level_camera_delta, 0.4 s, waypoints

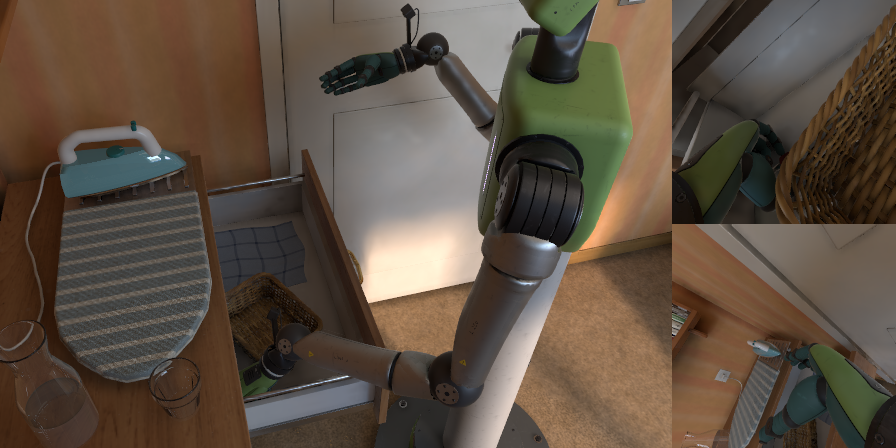R 16 691 1203, -67 13 -73, -67 31 68, 96, tips 15 -12 123, 21 106 124, 4 106 125, -13 107 122, -28 104 102. L -185 1178 691, -1 100 0, 95 1 32, 9, tips 17 -30 107, 18 -63 108, 6 -45 63, -10 -43 56, -22 -42 51. Camera 1175, 0 68 73, 100 0 0

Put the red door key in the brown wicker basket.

R500500500 L500491500500500500491t500497498i500505498m500500500r500500500l500500500
